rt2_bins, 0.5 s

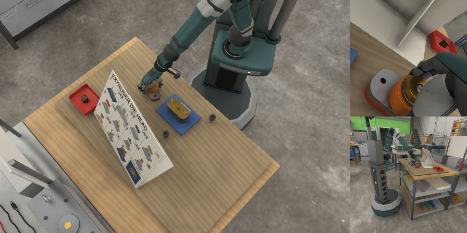R 389 -347 842, 4 4 -100, 61 -80 -1, 66, tips 15 7 124, 21 88 125, 4 88 125. Base. Camera 1040 -69 2137, -38 -9 -92, -27 96 1

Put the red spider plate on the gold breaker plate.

0 128 128 121 128 128 128 124 128 131 128 128 122 128 128 122 128 128 128 128
